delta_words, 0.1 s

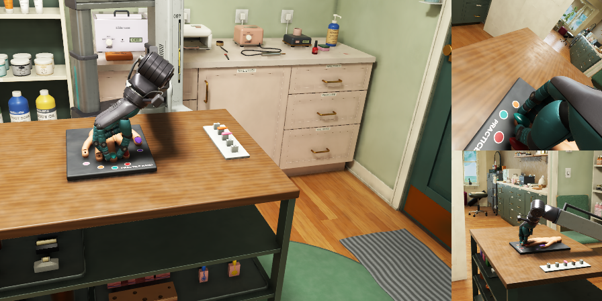R -249 484 947, 0 100 -7, -93 -2 -35, 13, tips 16 34 122, 24 62 122, 6 61 122, -8 29 65, -17 31 56. Camera 524, 3 44 90, 100 -6 0

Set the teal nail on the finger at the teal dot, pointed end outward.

R right 1 up 2 tipaway 0 open 1t500499500i499501500m500500500r500500499l500500501
